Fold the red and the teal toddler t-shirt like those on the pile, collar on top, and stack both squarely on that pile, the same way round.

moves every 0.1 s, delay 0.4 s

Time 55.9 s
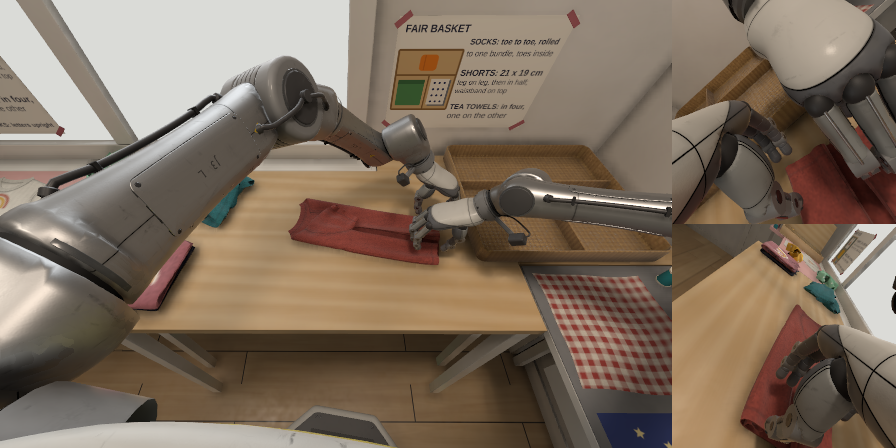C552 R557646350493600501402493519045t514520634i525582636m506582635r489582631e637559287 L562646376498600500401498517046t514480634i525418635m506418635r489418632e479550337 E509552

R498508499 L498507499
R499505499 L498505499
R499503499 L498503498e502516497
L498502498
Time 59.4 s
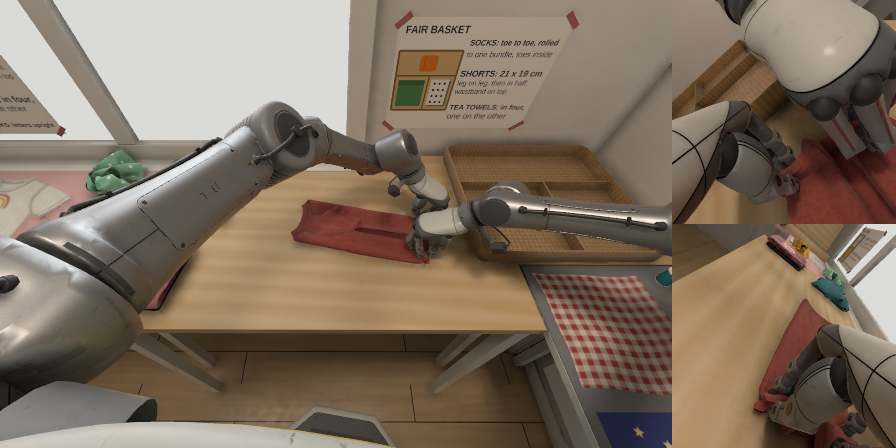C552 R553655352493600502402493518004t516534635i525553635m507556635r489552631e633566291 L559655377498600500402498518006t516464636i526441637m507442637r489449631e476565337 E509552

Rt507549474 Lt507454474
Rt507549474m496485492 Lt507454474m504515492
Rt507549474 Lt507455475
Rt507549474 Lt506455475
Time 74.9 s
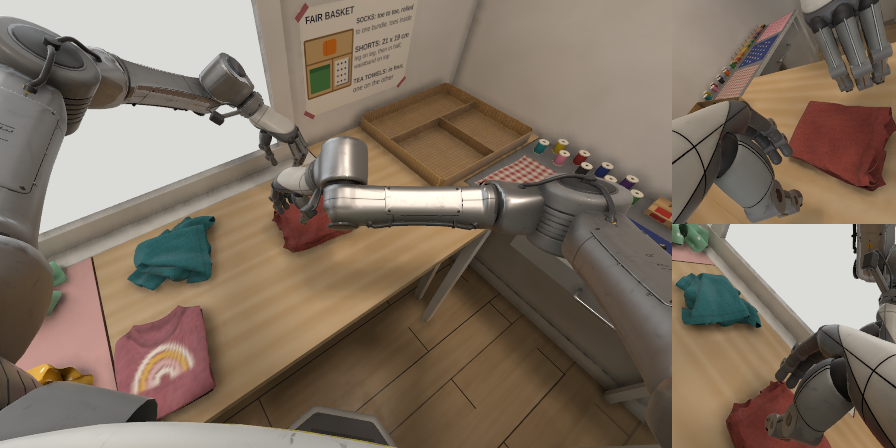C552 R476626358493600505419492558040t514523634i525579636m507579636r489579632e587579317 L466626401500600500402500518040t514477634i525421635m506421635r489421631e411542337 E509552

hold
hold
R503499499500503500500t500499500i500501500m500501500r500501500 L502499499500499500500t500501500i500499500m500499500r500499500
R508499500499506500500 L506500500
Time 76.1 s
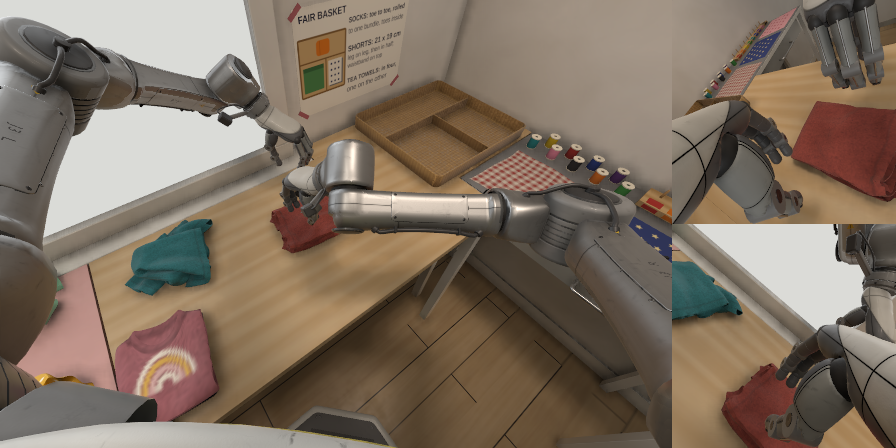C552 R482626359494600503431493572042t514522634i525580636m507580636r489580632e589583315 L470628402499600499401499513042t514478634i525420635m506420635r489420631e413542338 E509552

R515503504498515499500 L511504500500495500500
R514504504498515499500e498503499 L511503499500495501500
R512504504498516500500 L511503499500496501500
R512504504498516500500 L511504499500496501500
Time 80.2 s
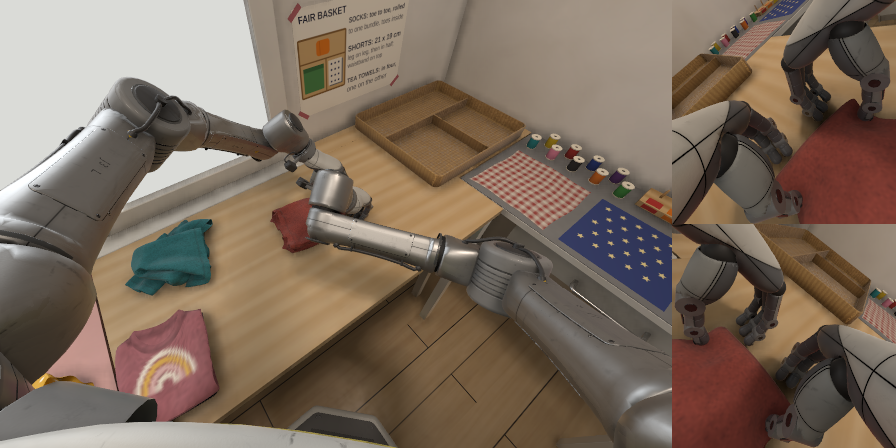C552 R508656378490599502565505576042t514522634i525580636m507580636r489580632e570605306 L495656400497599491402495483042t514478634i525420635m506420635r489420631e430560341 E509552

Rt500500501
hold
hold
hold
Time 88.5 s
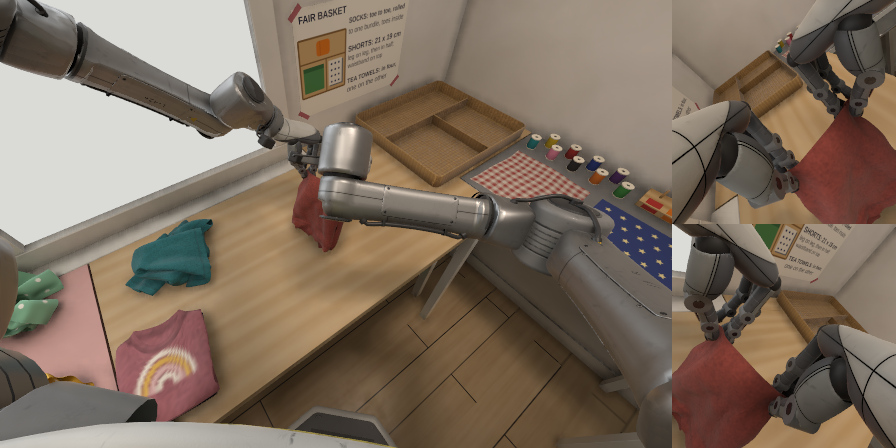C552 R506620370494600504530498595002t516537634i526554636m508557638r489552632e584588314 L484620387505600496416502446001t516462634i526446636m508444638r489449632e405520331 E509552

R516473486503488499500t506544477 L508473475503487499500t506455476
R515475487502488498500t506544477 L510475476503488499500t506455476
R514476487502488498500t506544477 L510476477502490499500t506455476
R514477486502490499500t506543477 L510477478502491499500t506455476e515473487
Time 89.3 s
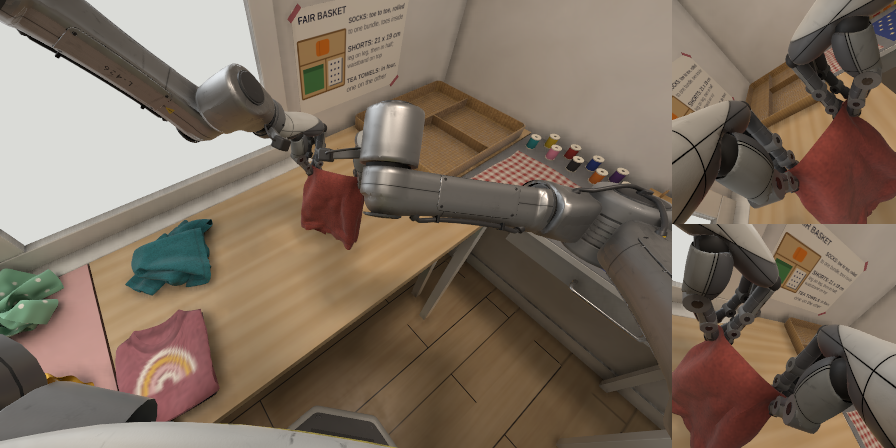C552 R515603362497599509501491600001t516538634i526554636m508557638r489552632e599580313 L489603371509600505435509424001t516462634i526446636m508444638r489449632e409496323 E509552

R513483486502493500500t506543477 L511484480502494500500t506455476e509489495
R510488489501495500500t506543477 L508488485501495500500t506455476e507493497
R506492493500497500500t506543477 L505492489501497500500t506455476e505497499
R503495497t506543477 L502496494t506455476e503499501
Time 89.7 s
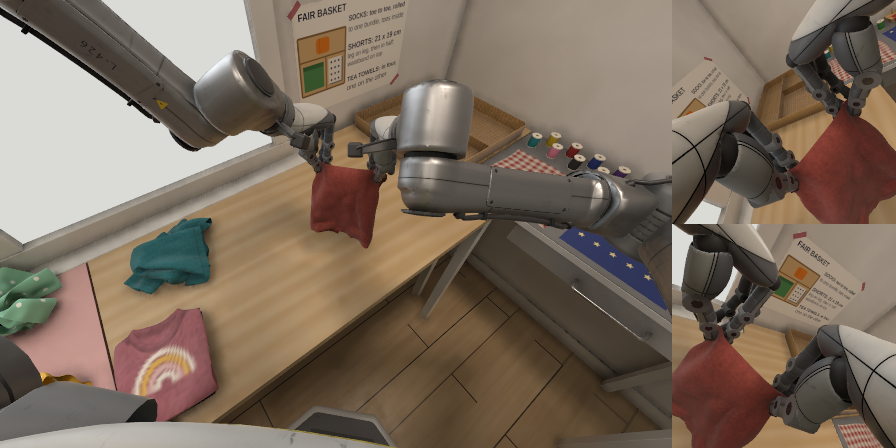C552 R521592356496599513489487599001t516538634i526554636m508557638r489552632e608573310 L494592362509599510445513417001t516462634i526446636m508444638r489449632e413486318 E509552

R500498498500499499500t506543477 Lt506455476e502501501
Rt506543477 Lt506455476
Rt506543477 Lt506455476
Rt506543477 Lt506455476
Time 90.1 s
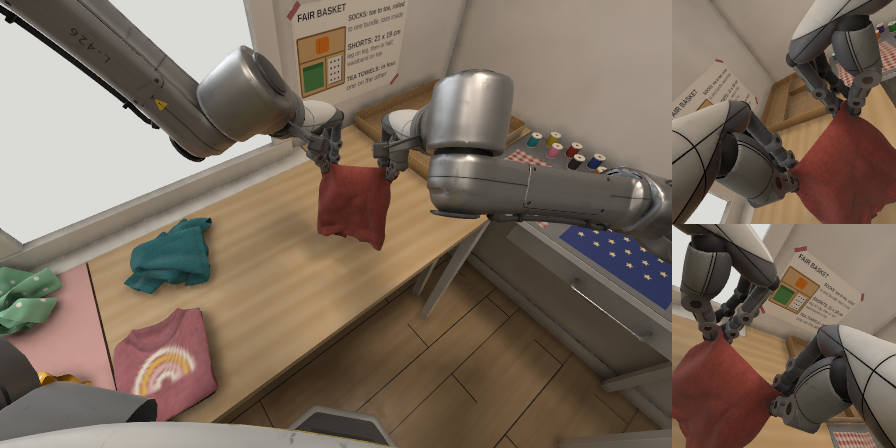C552 R524588352495599514483485597001t516538634i526554636m508557638r489552632e614570308 L497588356508599512450514414001t516462634i526446636m508444638r489449632e416482316 E509552

Rt506543477 Lt506455476 B499500501
Rt506543477 Lt506455476 B495502509
Rt506543477 Lt506455476 B487503521
Rt506543477 Lt506455476 B479505534
Rt506543477 Lt506455476 B472506546
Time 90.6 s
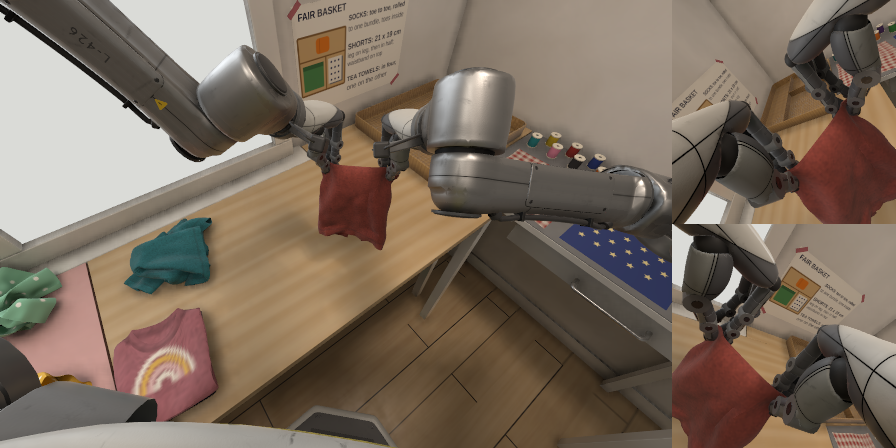C552 R524587352496599514482485597001t516538634i526554636m508557638r489552632e615570307 L497588356508599512450514414001t516462634i526446636m508444638r489449632e416482316 E509552

R497497496t506543477 Lt506455476 B465508556
R499498498500500500500t506543477 Lt506455476 B460508564
R500499499t506543477 Lt506455476 B457508570
Rt506543477 Lt506455476 B455509574
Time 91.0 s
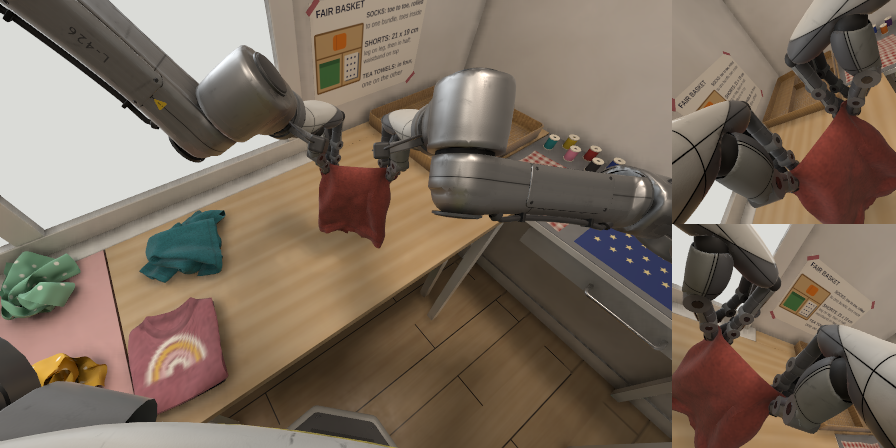C552 R524588351496599514482486597001t516538634i526554636m508556638r489552632e613569306 L497588356508599512450514414001t516462634i526446636m508444638r489449632e415481314 E509552

Rt506543477 Lt506455476 B455509574
Rt506543477 Lt506455476 B456509572
Rt506543477 Lt506455476 B458508569
Rt506543477 Lt506455476 B462508562
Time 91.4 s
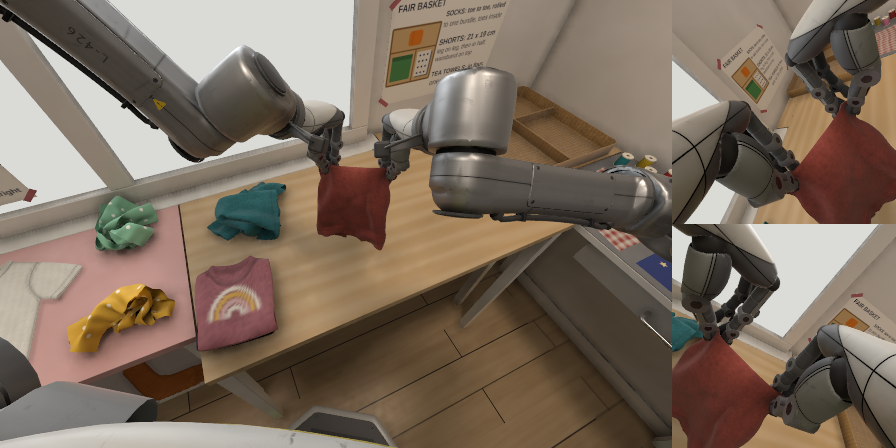C552 R524587352496599514482486597001t516538634i526554636m507556638r489552632e615569307 L497587356508599512450514414000t517462634i526446636m508444638r489449632e416481315 E509552

Rt506543477 Lt506455476 B467507553
Rt506543477 Lt506456476 B474506542
Rt506543477 Lt506456476 B482504531
Rt506543477 Lt506456476 B490502517
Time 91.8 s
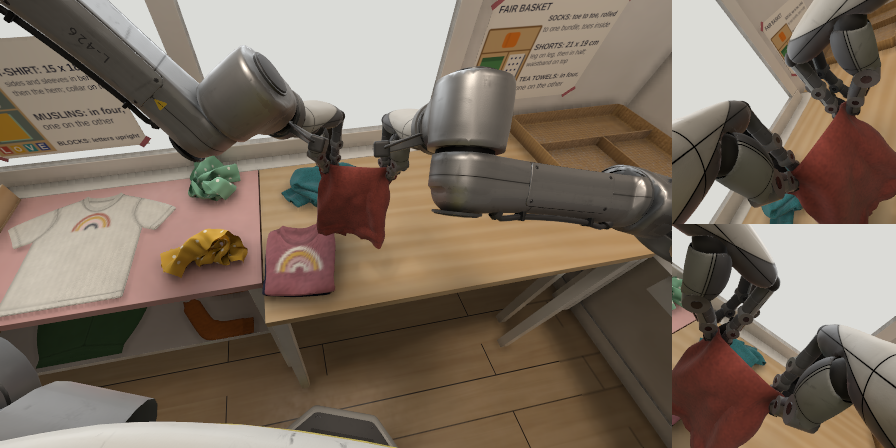C552 R525587352496599514482486597001t517538634i526554636m507556638r489552632e615570308 L497587356509599512450515414000t517462634i526446636m508444638r489449632e417482316 E509552

Rt506543477 Lt506455476
Rt506543477 Lt506456476
Rt506543477 Lt506456476
Rt506543477 Lt506456476
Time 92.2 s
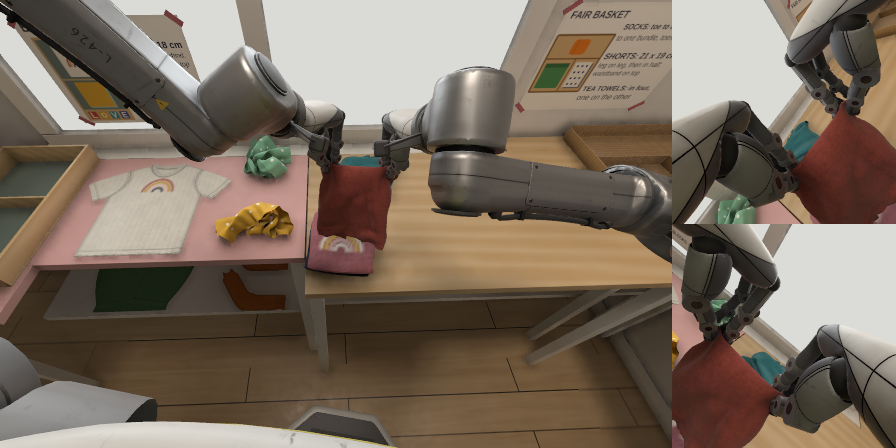C552 R525587353496599514482485597000t517538634i526554636m507556638r489552632e616570309 L498587357509599512450515415000t517462634i526446636m508444638r489449632e417482317 E509552

Rt506543477 Lt506456476
Rt506543477 Lt506456476
Rt506543477 Lt506455476
Rt506543477 Lt506455476
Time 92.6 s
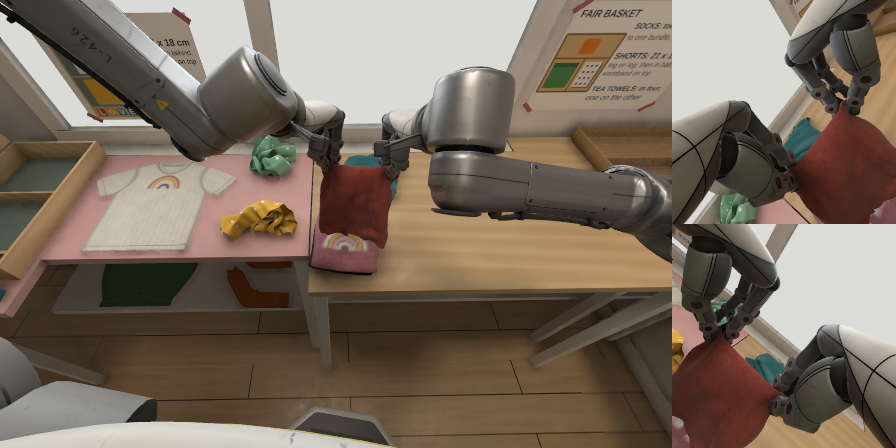C552 R524588352496599514482486597000t517538634i526554636m507556638r489552632e614570307 L497588357508599512450514414000t517462634i526446636m508444638r489449632e416482316 E509552

Rt506543477 Lt506456476
Rt506543477 Lt506456476
Rt506543477 Lt506456476
Rt506543477 Lt506456476
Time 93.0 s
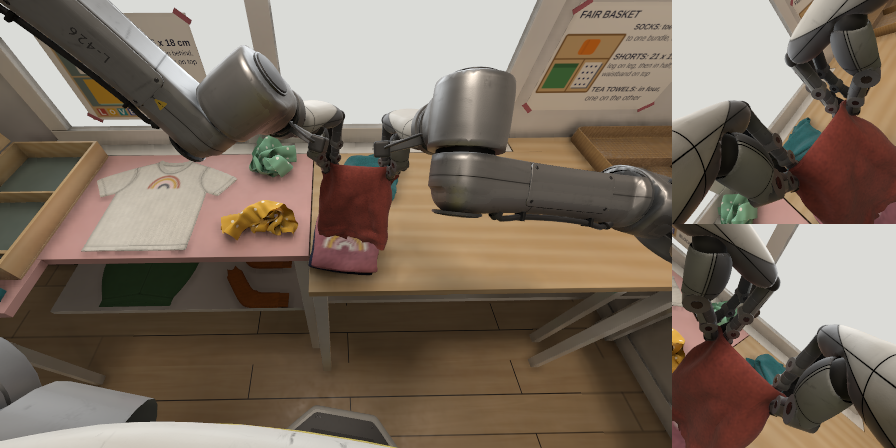C552 R524587352496599514482486597000t517538634i526554636m507556638r489552632e615570308 L497587356508599512450515414000t517462634i526446636m508444638r489449632e416482316 E509552

Rt506543477 Lt506456476
Rt506543477 Lt506456476
Rt506543477 Lt506456476
Rt506543477 Lt506456476
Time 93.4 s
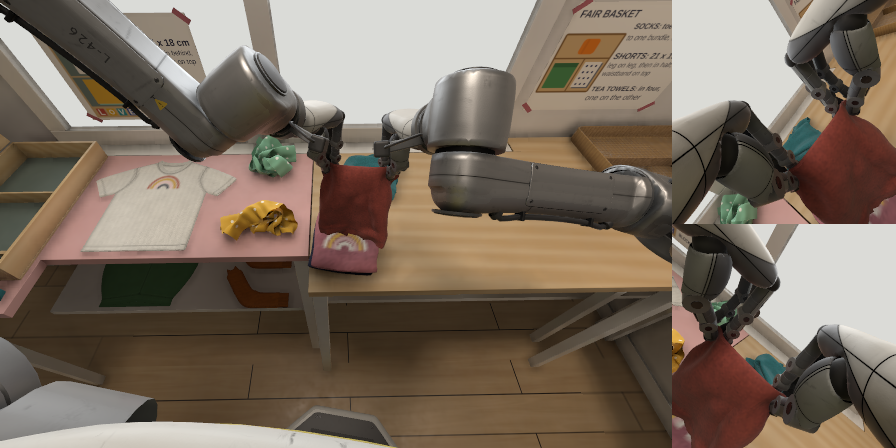C552 R524587352496599514482486597000t517538634i526554636m507556638r489552632e615570307 L497588356508599512450514414000t517462634i526446636m508444638r489449632e416482316 E509552

Rt506543477 Lt506456476
Rt506543477 Lt506456476
Rt506543477 Lt506456476
Rt506543477 Lt506456476
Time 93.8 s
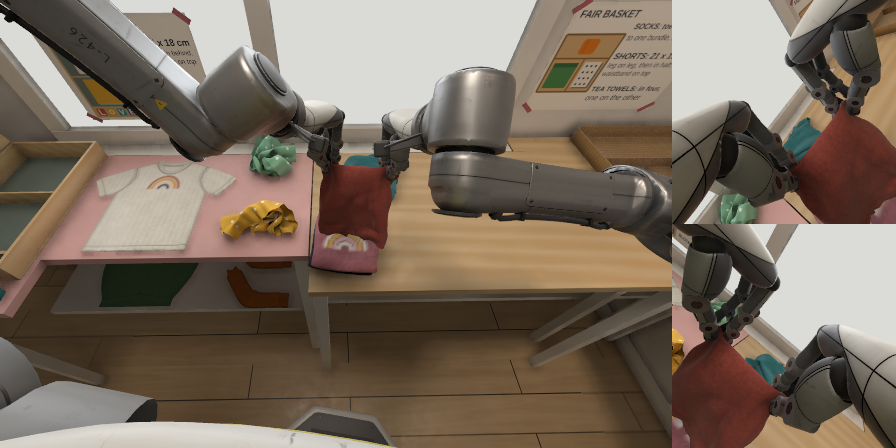C552 R524587352496599514482486597000t517538634i526554636m507556638r489552632e615570307 L497588356508599512450514414000t517462634i526446636m508444638r489449632e416482316 E509552

Rt506543477 Lt506456476
Rt506543477 Lt506456476
Rt506543477 Lt506456476
Rt506543477 Lt506456476
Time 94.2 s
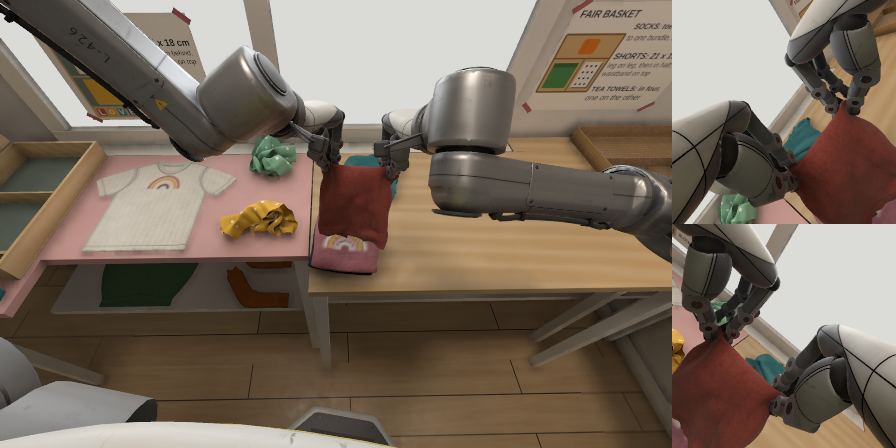C552 R524587352496599514482486597000t517538634i526554636m507556638r489552632e615570307 L497588356508599512450514414000t517462634i526446636m508444638r489449632e416482316 E509552

Rt506543477 Lt506456476e488514506
Rt506543477 L500499499t506456476e476527510
Rt506543477 Lt506456476e473533512
Rt506543477 Lt506456476e474536512
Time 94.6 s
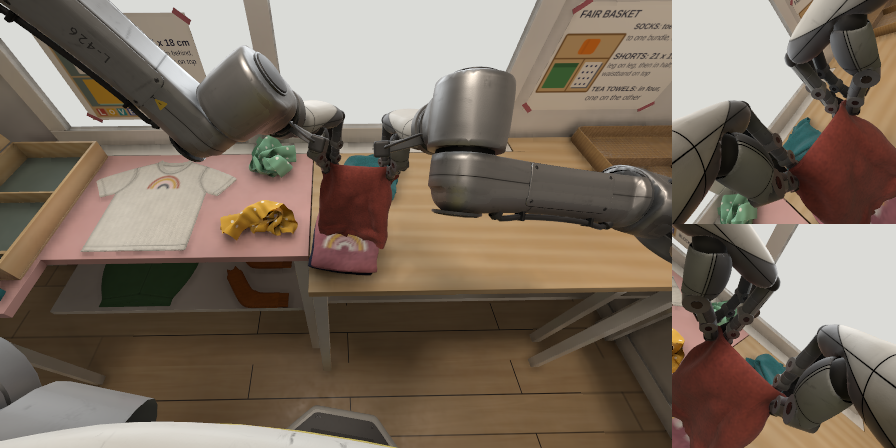C552 R524587352496599514482486597000t517538634i526554636m507556638r489552632e615570307 L497588356508599512450514414000t517462634i526446636m508444638r489449632e416482316 E509552

Rt506543477 Lt506456476e475539511
Rt506543477 Lt506456476e477541510
Rt506543477 Lt506456476e480541509
Rt506543477 Lt506456476e482542508
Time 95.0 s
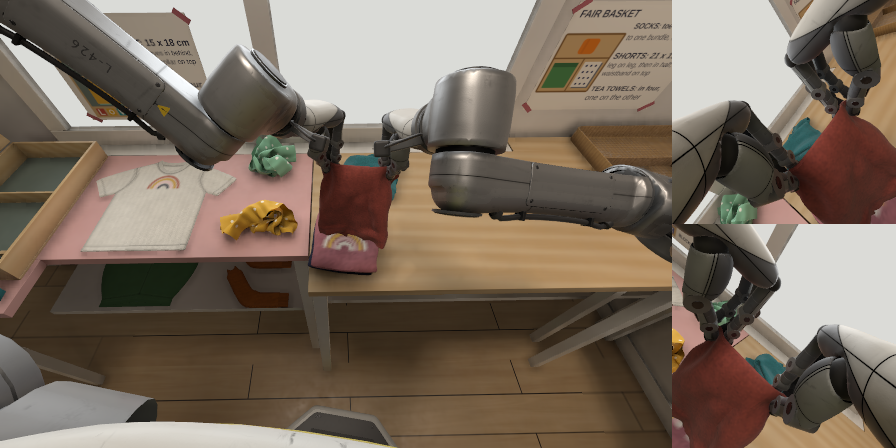C552 R524587352496599514482486597000t517538634i526554636m507556638r489552632e615570307 L497587356508599512450514414000t517462634i526446636m508444638r489449632e408490319 E509552

Rt506543477 Lt506456476e485543508
Rt506543477 Lt506456476e487544507
Rt506543477 Lt506456476e489545506
Rt506543477 Lt506456476e491546505
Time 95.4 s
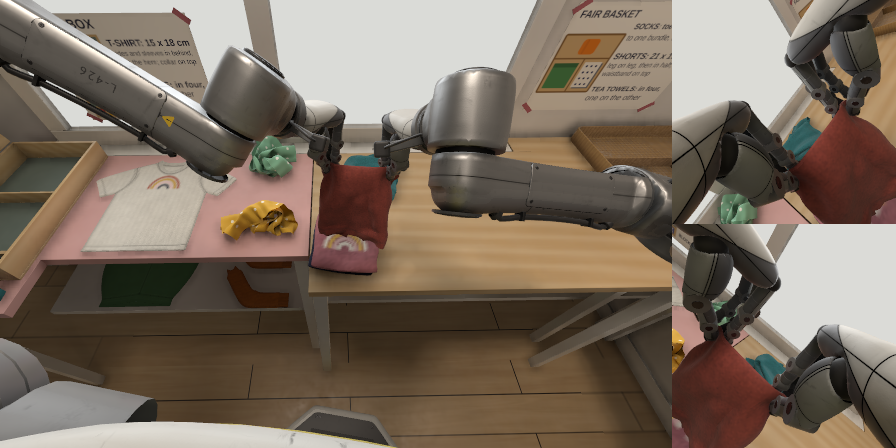C552 R524587352496599514482486597000t517538634i526554636m507556638r489552632e615570307 L497587356508599512450514414000t517462634i526446636m508444638r489449632e398507323 E509552

Rt506543477 Lt506456476e495548505
Rt506543477 Lt506456476e497551505
Rt506543477 Lt506456476e501544504
Rt506543477 Lt506456476
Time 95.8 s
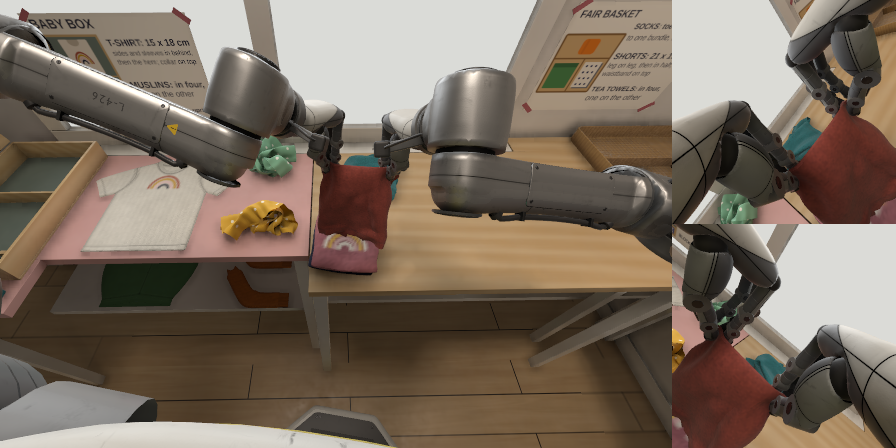C552 R524587352496599514482486597000t517538634i526554636m507556638r489552632e615570307 L497587356508599512450514414000t517462634i526446636m508444638r489449632e392525325 E509552

Rt506543477 Lt506456476e502510502
Rt506543477 Lt506456476
Rt506543477 Lt506456476
Rt506543477 Lt506456476
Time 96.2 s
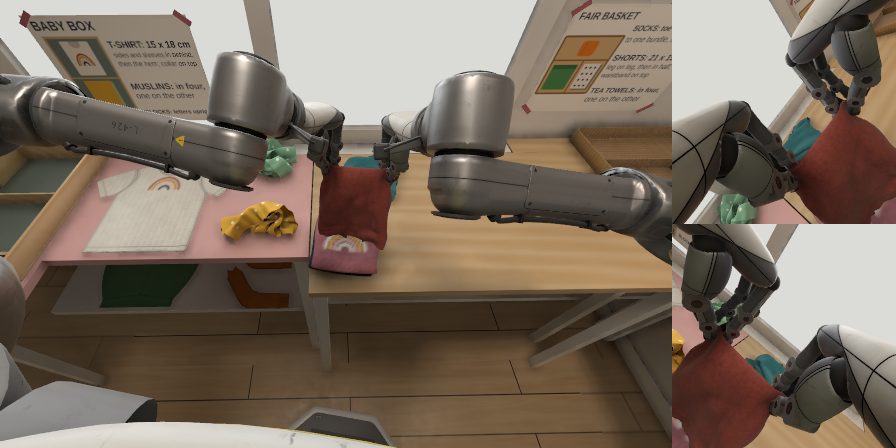C552 R524588352496599514482486597000t517538634i526554636m507556638r489552632e615570307 L497588356508599512450514414000t517462634i526446636m508444638r489449632e391546327 E509552

Rt506543477 Lt506456476
R500499500t506543477 L500499500t506456476
R500499504501500500500t506543477 L500499504501500500500t506456476
R500500509502500500500t506543477 L499500509502500500500t506456476
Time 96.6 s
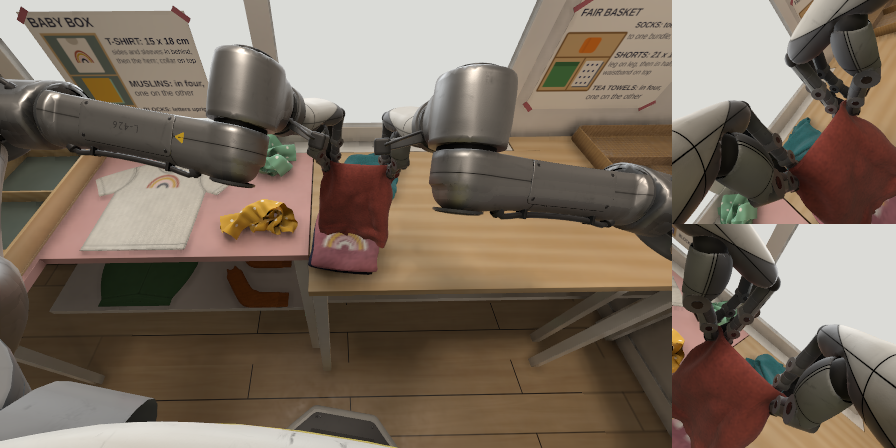C552 R524587352496599514482486597000t517538634i526554636m507556638r489552632e615569308 L497587356508599512450514414000t517462634i526446636m508444638r489449632e391546327 E509552

R500500515504499499500t506543477 L499500515504500499500t506456476
R501500521505499499500t506543477 L499500520505499499500t506456476
R501501524505499500500t506543477 L500501523505499499500t506456476
R501502525506500500500t506543477 L500502525506499499500t506456476
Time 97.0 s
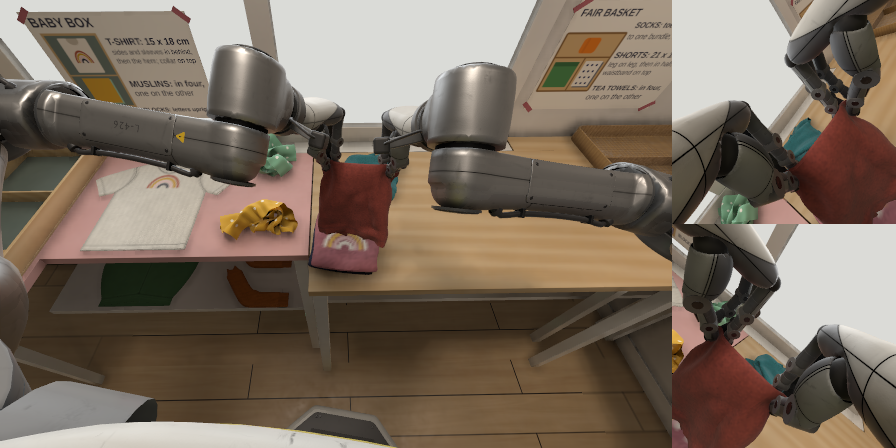C552 R524587353496599514482485597000t517538634i526554636m507556638r489552632e614569308 L497587358508599512450515414000t517462634i526446636m508444638r489449632e391546327 E509552

R502503525506500499500t506543477e498502500 L500502526506499499500t506456476
R502503525506499499500t506543477e500501499 L500502526506500499500t506456476
R503503525507499499500t506543477 L501503525506500499500t506456476
R504504525507500500500t506542477 L502504524506499499500t506456476
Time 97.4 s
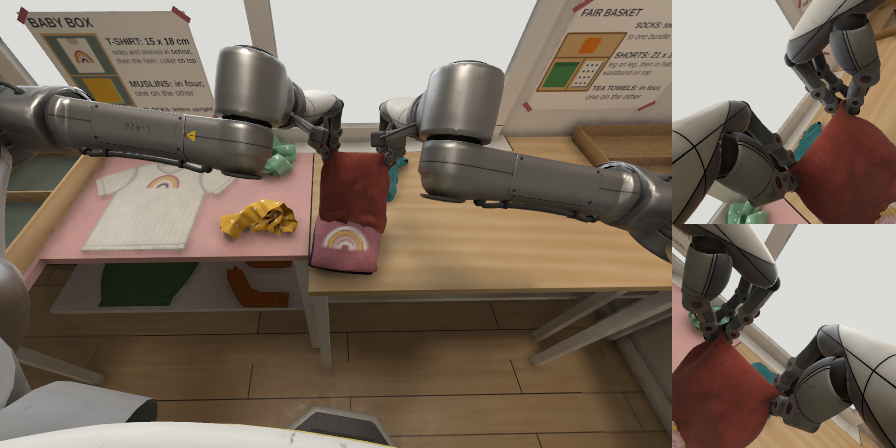C552 R524587362497598520481480596000t517538634i526554636m507556638r489552632e614570308 L497587366509598518451520415000t517462634i526446636m508444638r489449632e391549327 E509552

R504505525506500500500t506542477 L503504524506499499500t506456476e506510503
R504506524506500499500t506542477 L503505525506500499500t506456476e507510503
R504507524506500499500t506542477 L503507524507500498500t506456476e506513502
R504509524506499499500t506542477 L503508524507500498500t506456476
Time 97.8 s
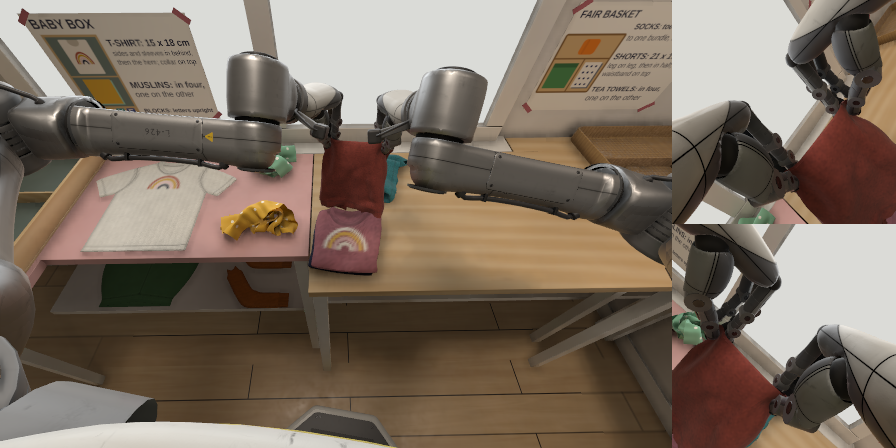C552 R524589374498596528480472594000t517539634i526554636m507556638r489552632e612571308 L497589378510596526452527417000t517461634i526446636m508444638r489449632e392553327 E509552

R504510524506499500500t506542477 L502510524506500499500t506456476
R505511523506500500500t506542477 L503511524506500499500t506456476
R505511522506500499500t506542477 L503511522506500499500t506456476
R504510519506500499500t506542477e495507500 L503510519505500499500t506456476
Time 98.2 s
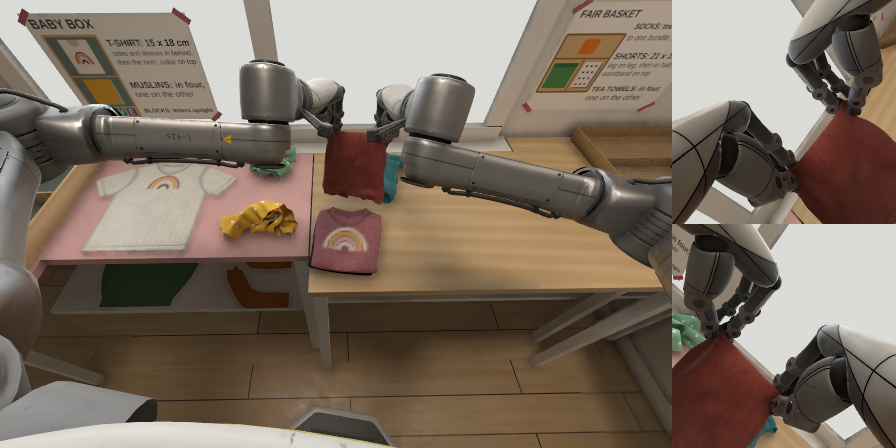C552 R526592386499593536480465592000t517539634i526554636m507556638r489552632e611574308 L498592390511593534453535419000t517461634i526446636m508444638r489449632e394557328 E509552

R503508514504500500500t506542477 L502508514504500499500t506456476
R502505509503500500500t506542477 L501505509t506456476
R501502504t506542477 L500501504t506456476
Rt506542477 Lt506456476
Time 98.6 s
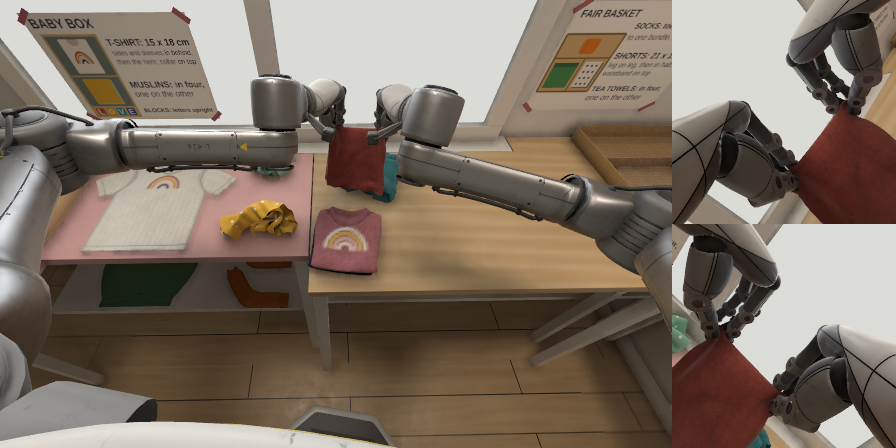C552 R527597397500591542479458589000t517539634i526554636m507556638r489552632e608578308 L500597400512590541453542422000t517461634i526446636m508444638r489449632e398564329 E509552

Rt506542477 L500499499501500500500t506456476
Rt506542477 Lt506456476
Rt506542477 Lt506456476
Rt506542477 Lt506456476
